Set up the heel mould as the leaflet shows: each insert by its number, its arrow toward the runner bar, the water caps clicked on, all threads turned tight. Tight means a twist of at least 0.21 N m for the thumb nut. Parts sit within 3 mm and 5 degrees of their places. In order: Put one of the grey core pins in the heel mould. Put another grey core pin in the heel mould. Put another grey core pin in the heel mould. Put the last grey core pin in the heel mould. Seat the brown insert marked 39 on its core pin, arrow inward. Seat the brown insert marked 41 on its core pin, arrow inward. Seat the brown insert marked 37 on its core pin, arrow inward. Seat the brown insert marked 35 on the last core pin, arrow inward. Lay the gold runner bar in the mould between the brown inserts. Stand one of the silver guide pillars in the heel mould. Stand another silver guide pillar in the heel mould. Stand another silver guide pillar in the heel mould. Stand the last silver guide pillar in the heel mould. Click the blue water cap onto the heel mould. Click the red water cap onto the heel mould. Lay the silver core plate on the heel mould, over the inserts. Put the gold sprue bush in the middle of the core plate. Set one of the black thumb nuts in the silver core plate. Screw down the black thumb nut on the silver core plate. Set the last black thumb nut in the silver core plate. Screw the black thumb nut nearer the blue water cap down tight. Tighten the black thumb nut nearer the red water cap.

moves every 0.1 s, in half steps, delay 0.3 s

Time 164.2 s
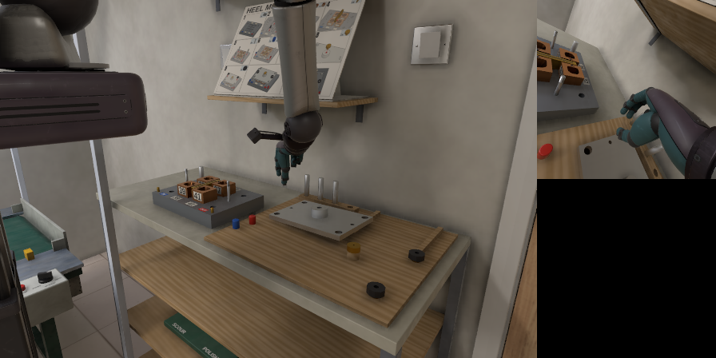C517 R514562476496595531488469594025t515526624i524567625m506567625r490540566l479539559e509441404

R619504542502498499500
R592510535502498499500
R559512522
R531508512
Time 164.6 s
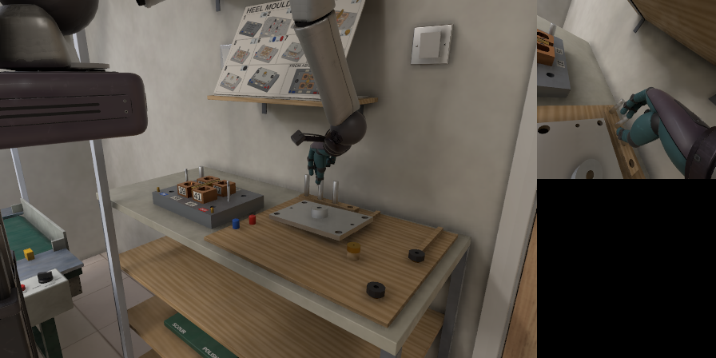C517 R537563481495594533486467593025t515526624i524567625m506567625r490540566l479539559e510449409

hold
hold
hold
hold
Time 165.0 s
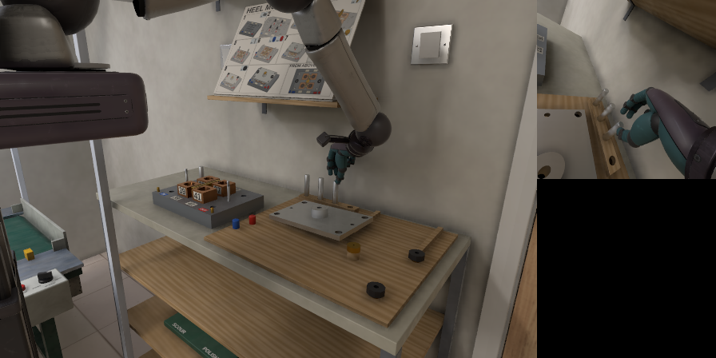C517 R549565486494594533485466593025t515526624i524567625m506567625r490540566l479539559e510459413

hold
hold
R498500501
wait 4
R498516499t500499500i500501500m500501500
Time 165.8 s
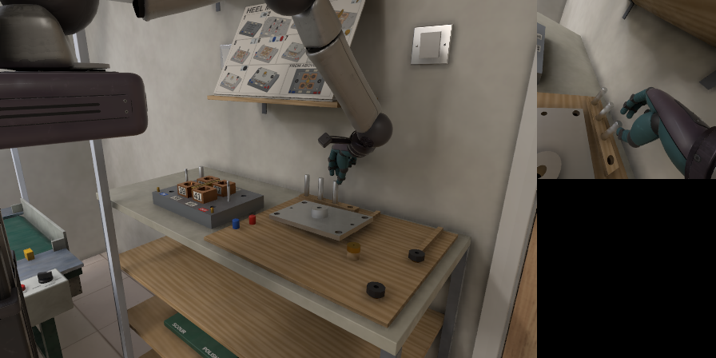C517 R549565486495594534485466593025t515526624i524567625m506567625r490540566l479539559e510460413

R495532497
R495542497
R497536497m500501500
R499524498
hold
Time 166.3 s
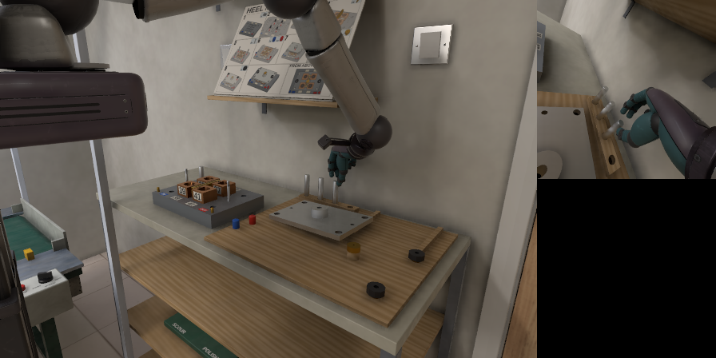C517 R549567486495594534485466593027t515526624i524568625m506567625r490540566l479539559e510462413

hold
hold
R498498499
hold
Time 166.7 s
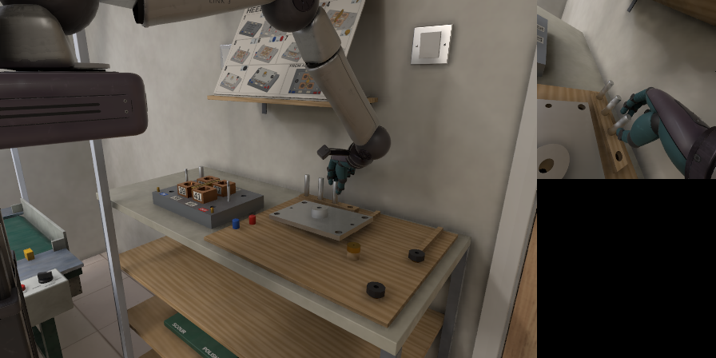C517 R549572486495594534485466593027t515526624i524568625m506568625r490540566l479539559e511467413

Rt500505500i500490500m500489500
hold
Rt500505500i500495500m500495500
Rt500505500i500497500m500497500
Rt500504500
Rt500505500
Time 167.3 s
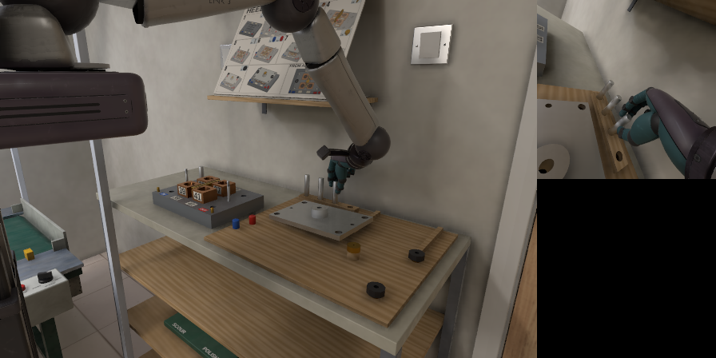C517 R549573486495594534485466593015t515530624i524560625m506559625r490540566l479539559e511467413

Rt501507498i499497499m500497498r500500499
Rt502514495i498493497m500494496r500500497l500500498
Rt502515494m500493496l501500497
Rt501512496r500500497
Rt501514496i499492498m499493498r500500497l501501497
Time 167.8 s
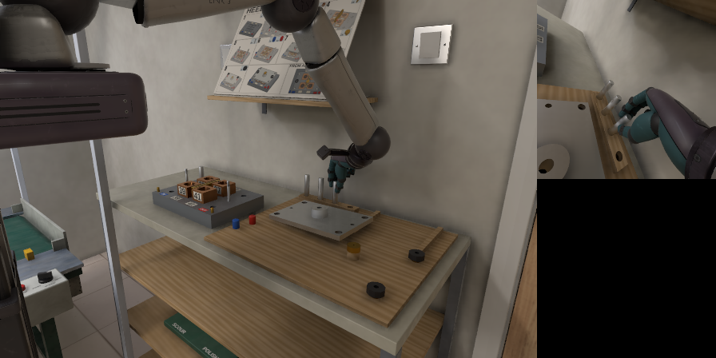C517 R549572486495594534485466593011t515533625i524559626m506559626r490540566l479539559e511467413

Rt501513496i499493498r500500497
Rr500500497l500500498
Rt500513496m500494498r500500497l500500498
R499496498l500500498
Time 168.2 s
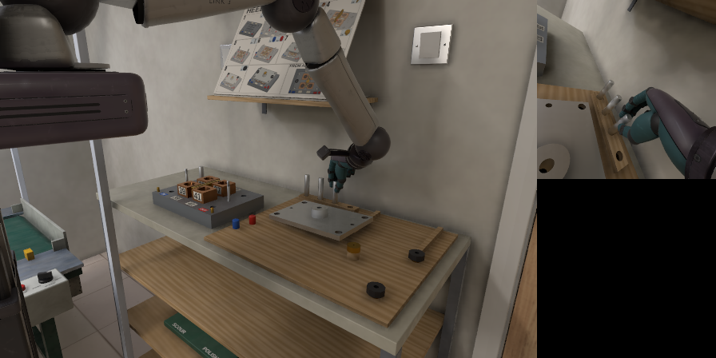C517 R549573486495594534485466593009t515534624i523558625m506558625r490540562l479539556e511467413

R499486498t500514495m500494497r500501498l500501498
R498474499r500501498l500501498
R497462497
R487458491r499501499l500501499e503458489
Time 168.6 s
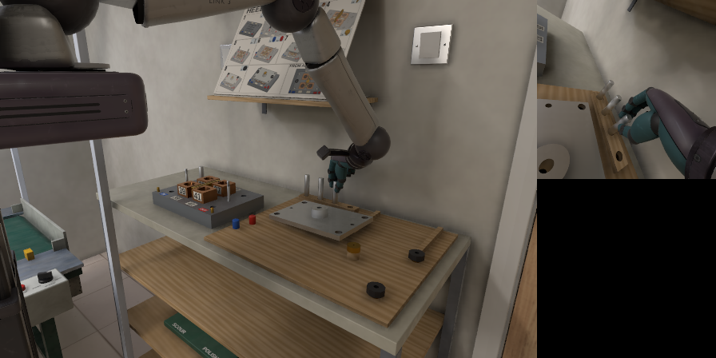C517 R549573486495594534485466593008t515534624i524558625m506557625r490540559l479540553e511467413

R455462474
R418470458t501515495i499493497m500493497r499502499l500501499
R386476453498500501500t501517494i499492497
R365478461494500500500t501519493i498491497m500491496
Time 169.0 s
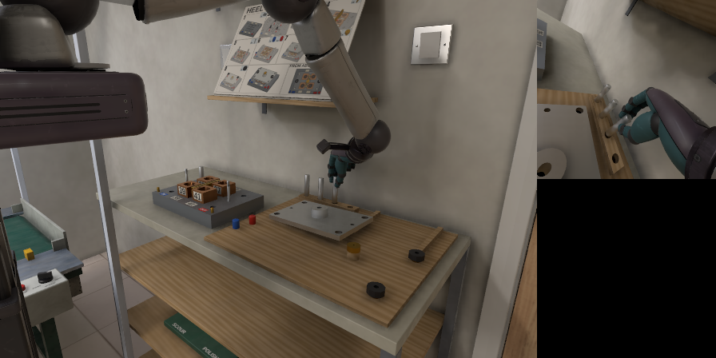C517 R549568486495594534485466593008t515534624i524557625m506557625r490541557l478541551e510462413

R356480478491500498500t501520493
R351482497487500500500i498491497e480434496
R350484516485498500500
R353486533485498498500
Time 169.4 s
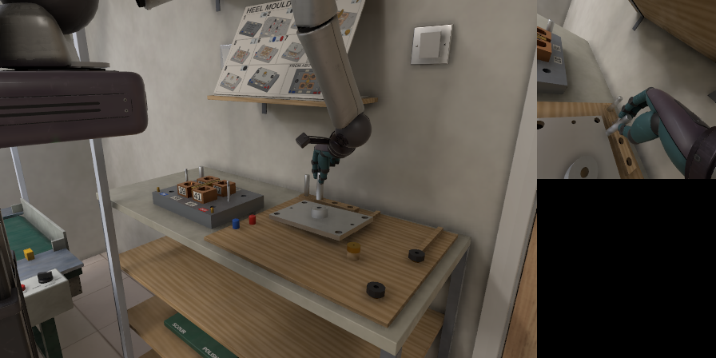C517 R534564480495594533486467593008t515534624i524557625m506557625r490543556l478542551e510448408

R355486545485498498500
R359488551482500497500
R368488548483500499500
R385492543485498498500
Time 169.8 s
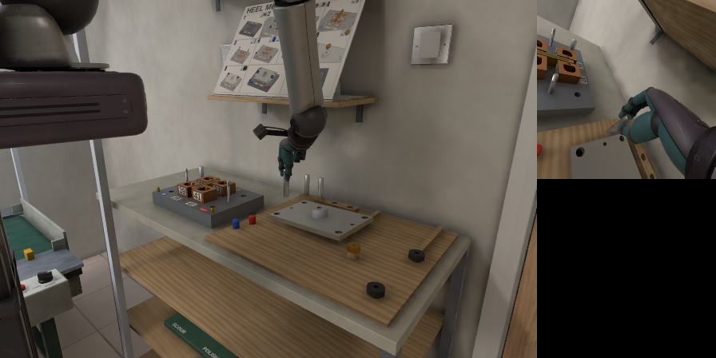C517 R510561480496596526485473595007t515535624i524557625m506557625r490543556l478542551e507438408

R417500529489498499500
R449508517
R477512507
R492512500
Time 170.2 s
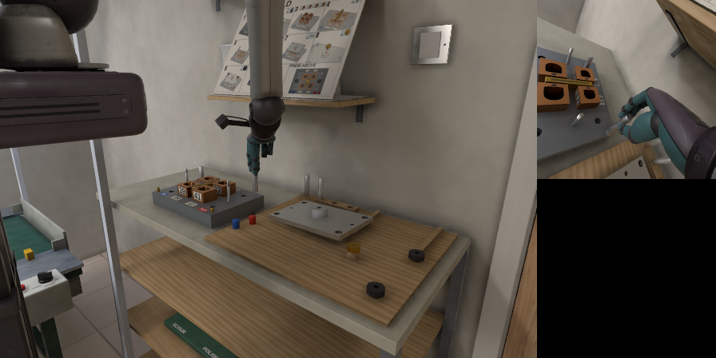C517 R489560488498598517485482597007t515535624i524557625m506557625r490543556l478542551e499433418

hold
R498504499
hold
hold
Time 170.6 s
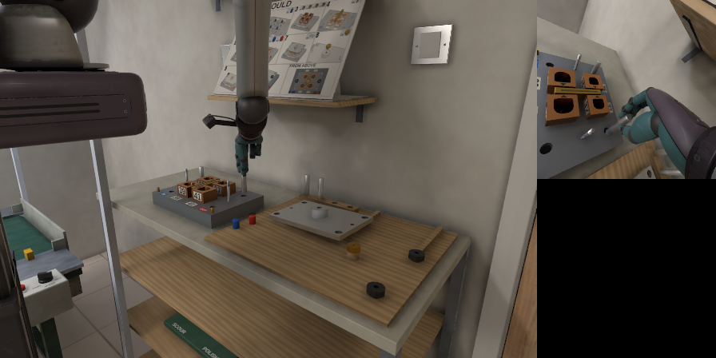C517 R483562490498599515484485598007t515535624i524557625m506557625r490543556l478542551e495433423

hold
hold
hold
hold
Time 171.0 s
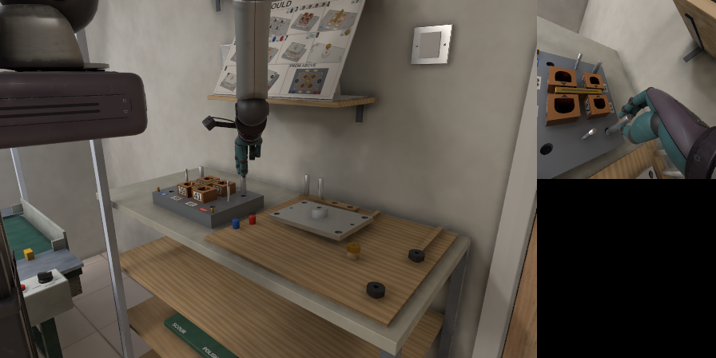C517 R482563490498599515484485598007t515535624i524557625m506557625r490543556l478542551e495434424

hold
hold
R500500494508502500500
R500502492517502501500
R499504490521502502500
R501502489521502502500
R500502492
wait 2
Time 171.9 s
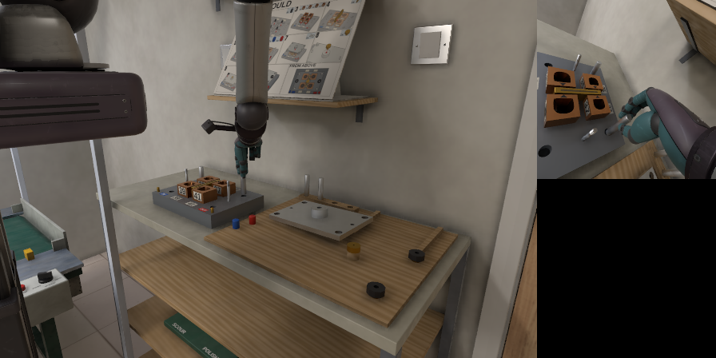C517 R482563490497598521485479597007t515535624i524557625m506557625r490543556l478542551e496436424

hold
hold
R499498496502498501500
R497500497
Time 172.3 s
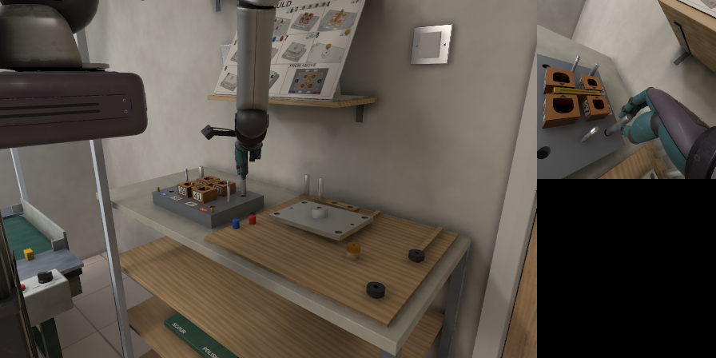C517 R483564490497596527486473595007t515535624i524557625m506557625r490543556l478542551e498438423

R497502497
R498502499501498502500
R499504498
hold
R501504498
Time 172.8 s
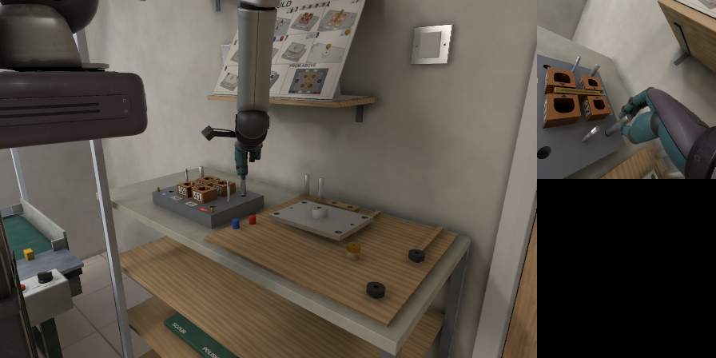C517 R482564490496596528485472595007t515535624i524557625m506557625r490543556l478542551e499439422

R499504498
R499506498
R499506498
hold
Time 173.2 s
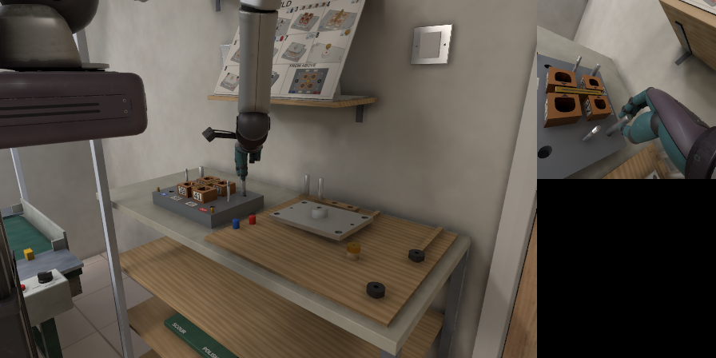C517 R482565490495596528485472595007t515535624i524557625m506557625r490543556l478542551e499440422

hold
hold
hold
R499506496
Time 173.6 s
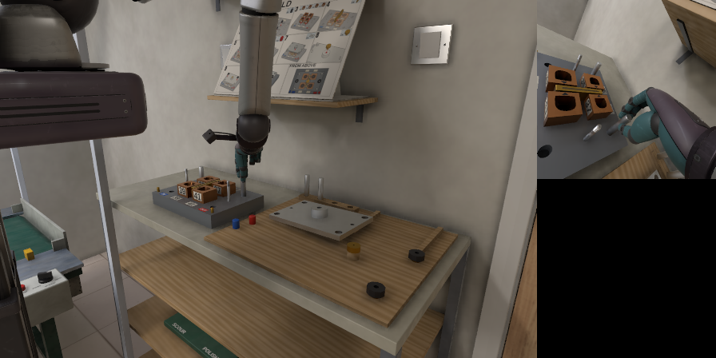C517 R482566490495596528485472595007t515535624i524557625m506557625r490543556l478542551e500441423

R499516496
R499524496499500502500
R499524498
R499516496
hold
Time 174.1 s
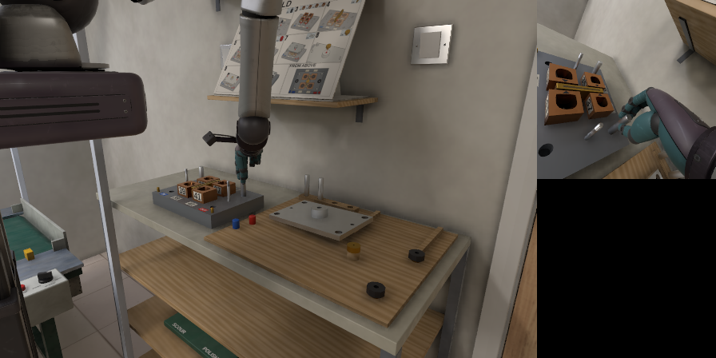C517 R482568490495596528485472595007t515535624i524557625m506557625r490543556l478542551e500442423

hold
hold
hold
hold
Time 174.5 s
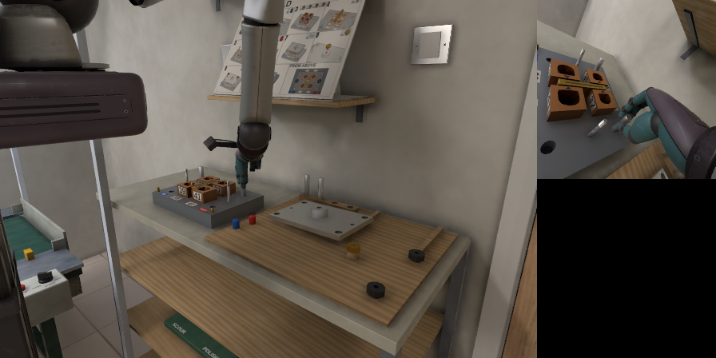C517 R482570490494596527485472595007t515535624i524557625m506557625r490543556l478542551e500445424

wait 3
R499500496t500510497i499495498m500495498
Rt501500500i500499500m500499500
Rt500498500i500502500m500502500
Rt500496500i500504500m500504500
Rt500493500i500509500m500509500r500499502l500499501
Ri500510500m500509500r501497503l501498505
Rt500496500i500507500m500507500r500498506l500499504
Rt500499500i499502500m500502500r500499504l501498504
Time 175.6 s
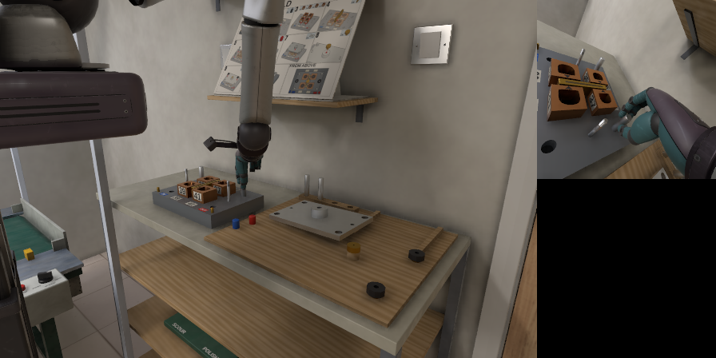C517 R482571489494596527485472595014t515531624i524560625m506561625r490543556l478542551e501445424

Rm500499500l501499504
Rr500500502l501499504
R499482498i500499500r500500502
R499454498r500500502
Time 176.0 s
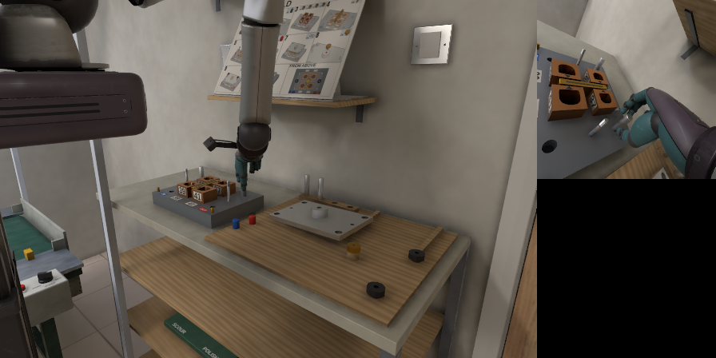C517 R482571489494596527485472595026t515526624i524568625m506568625r490540561l478539555e501445424

R521438500502510499500r500500502l500500501
R556440500504526501500r500500502
R592458502506542500500r500500502
R618478504508552500500
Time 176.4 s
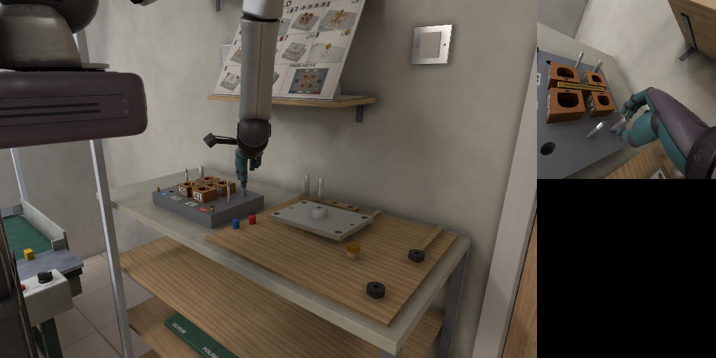C517 R482567490494596527485472595025t515526624i523567625m506567625r490540564l479539559e500443423

R631490507510558497500
R636496507510562497500
R637498505509562495500
R635500505508562493500
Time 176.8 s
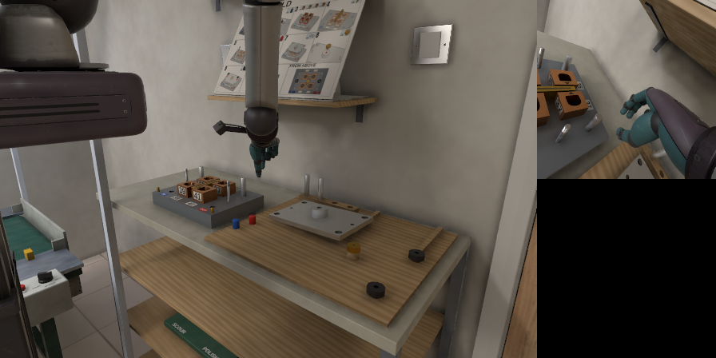C517 R497561491500595531506469595025t515526624i524567625m506567625r490540566l479539559e500437420

R636500507508562493500
R634500508508562491500
R615508507507554494500
R581526505505540494500
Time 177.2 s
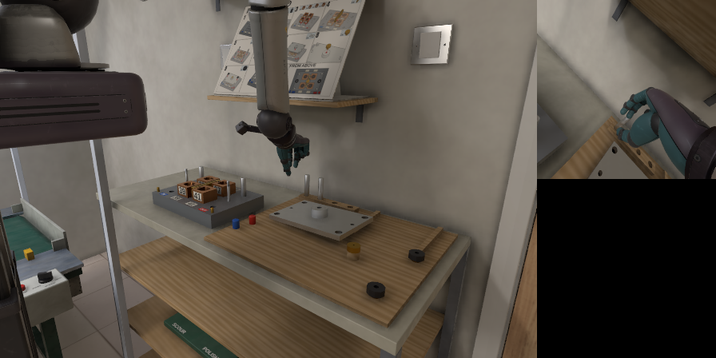C517 R519561493513593533537464586025t515526624i524567625m506567625r490540566l479539559e500439421

R546532501
R520526498
R508512498501504498500
hold
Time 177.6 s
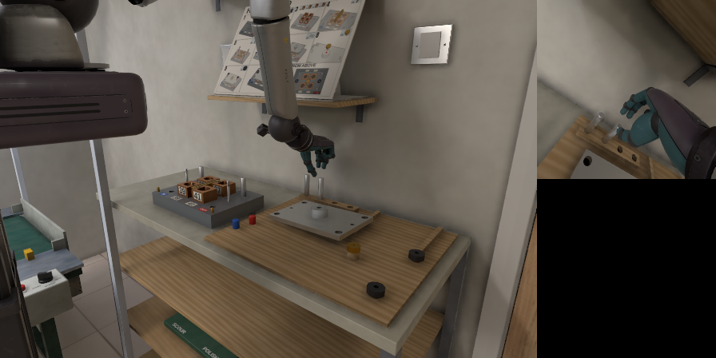C517 R537563495525592531558460571025t515526624i524567625m506567625r490540566l479539559e498444426

hold
hold
R498516499500502500500t500499500i500502500m500501500
R498534499
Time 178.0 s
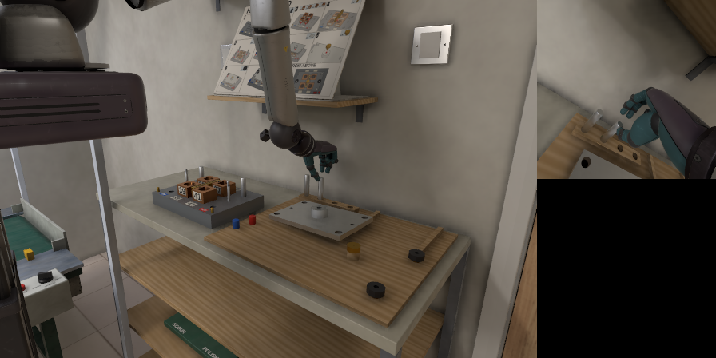C517 R539565495526591531560459569025t515526624i524567625m506567625r490540566l479539559e498447428

R498544499500502500500
R498540499
R499524498
hold
hold
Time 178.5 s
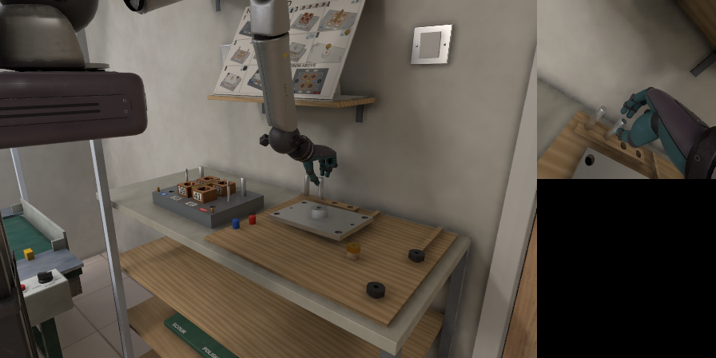C517 R539570495527591531560459569027t515526624i524568625m506568625r490540566l479539559e498451429

hold
hold
Rt500505500i500489500m500490500
hold
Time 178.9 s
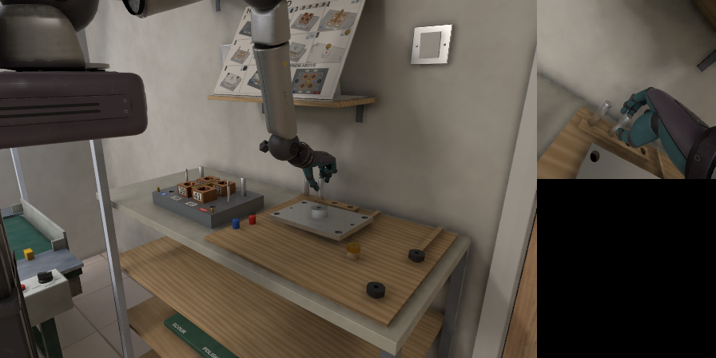C517 R539573495527591531560459569028t515525624i524568625m506568625r490540566l479539559e499454429

Rt500505500i500494500m500495500
Rt500505500i500497500m500497500
hold
Rt500505500
Rt501505499i499497499m500497499
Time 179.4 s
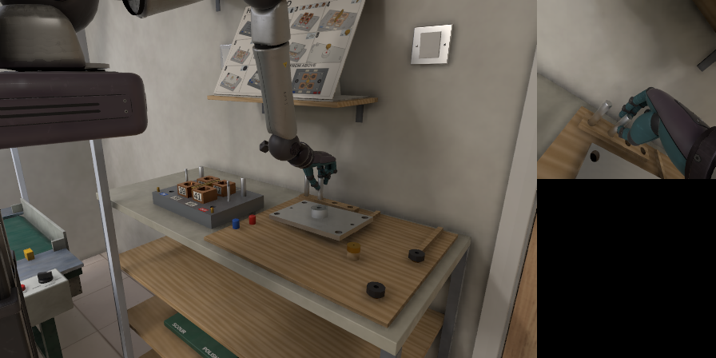C517 R539573495527591531560459569014t515530624i524560626m506560625r490540566l479539559e499454429

Rt501512496i499494498m500494497r500500498l500501498
Rt502515495i498492497m500492496r500500497l501500497
Rt501512496i499493498m500494497l501501497
Rt501512496i499492498m500493497r500500497l501501497
Rr500500497
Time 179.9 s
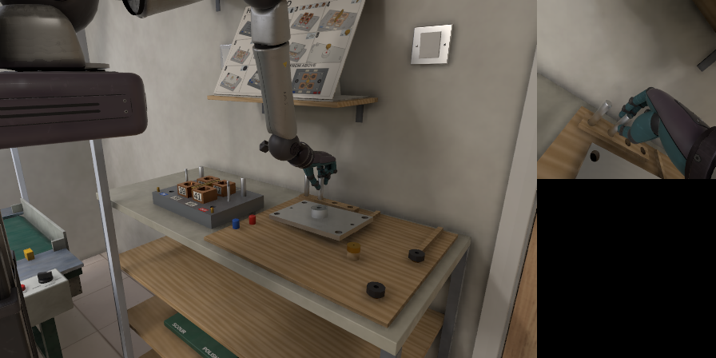C517 R539573495527591531560459569011t515533625i524558626m506559626r490540566l478539559e499454429

Rl500500498
Ri499494498r500500497l500500498
Rt501511497i499495498m499494498l500500498
Rt501510497i499496498m499495498r500501497l500501498
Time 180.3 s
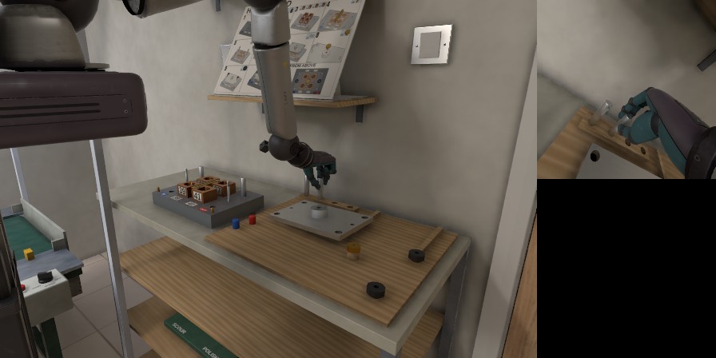C517 R539573495527591531560459569009t515533624i524557626m507558625r490540561l479540555e499454429

Rl500501498
Rt501509498r500501498
R501496498r500501499
Rt501511497l500501499
hold
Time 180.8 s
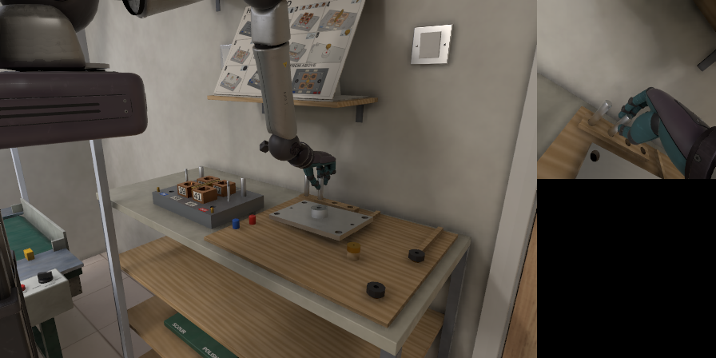C517 R539573495527591531560459569009t515533624i524557625m506558625r490541557l478541552e499454429

Rt501510497r499501499
hold
R499496498t501512497i498495499
R499486498t502518494i498492497m500491496r500501500l501499501
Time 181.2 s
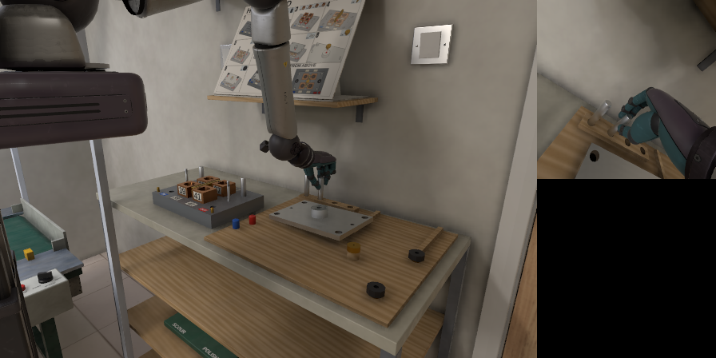C517 R539573495527591530560459569009t515533624i524557625m506558625r490542557l478542551e499454429

R498474499t502522492i497490496m500490495
R496462499t502522492i498489496m500489495
R485456498500496500500l500500499
R450456500498486501500
